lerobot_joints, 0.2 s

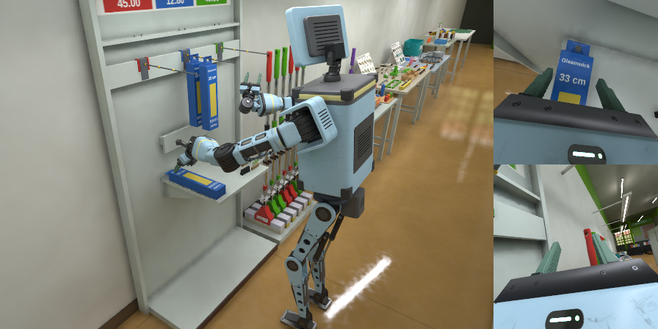R joints 76 18 -74 74 -65 -114 -114, 575 -255 478, 27 -75 60, -94 -34 0, 60. L joints 66 28 -67 60 41 -50 -142, 676 263 85, 61 -1 -80, 0 -100 1, 83. Torso joints 517. Base. Camera -540 1418 961, 51 -73 -46, -82 -57 0
{"right_j1.pos": 76.3, "right_j2.pos": 17.8, "right_j3.pos": -73.8, "right_j4.pos": 74.0, "right_j5.pos": -65.1, "right_j6.pos": -114.0, "right_j7.pos": -113.7, "right_grip.pos": 55, "left_j1.pos": 65.7, "left_j2.pos": 28.2, "left_j3.pos": -66.7, "left_j4.pos": 60.4, "left_j5.pos": 41.2, "left_j6.pos": -50.0, "left_j7.pos": -142.3, "left_grip.pos": 75, "t1.pos": 516.8, "forward.pos": 0.0, "left.pos": 0.0, "turn_left.pos": 0.0}

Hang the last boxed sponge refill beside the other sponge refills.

{"right_j1.pos": 76.3, "right_j2.pos": 17.8, "right_j3.pos": -73.8, "right_j4.pos": 74.1, "right_j5.pos": -65.1, "right_j6.pos": -114.0, "right_j7.pos": -113.7, "right_grip.pos": 55, "left_j1.pos": 65.8, "left_j2.pos": 26.6, "left_j3.pos": -66.8, "left_j4.pos": 56.3, "left_j5.pos": 42.4, "left_j6.pos": -47.7, "left_j7.pos": -144.8, "left_grip.pos": 75, "t1.pos": 516.8, "forward.pos": 0.1, "left.pos": 0.1, "turn_left.pos": 0.0}
